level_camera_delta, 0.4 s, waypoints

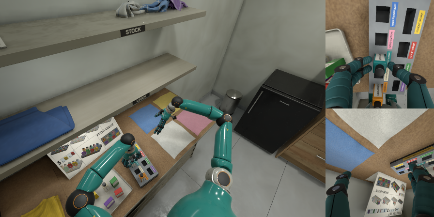R -6 790 654, -53 85 -4, 8 0 -100, 126, tips 0 -75 146, 12 74 147, -12 74 147. L -146 871 412, 1 100 0, 79 0 62, 34, tips 0 26 146, 12 -25 147, -12 -25 146. Base. Camera 949, 3 70 71, 100 -5 0

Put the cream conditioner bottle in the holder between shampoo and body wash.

L500494500500500500503t500502500i500498500m500499500
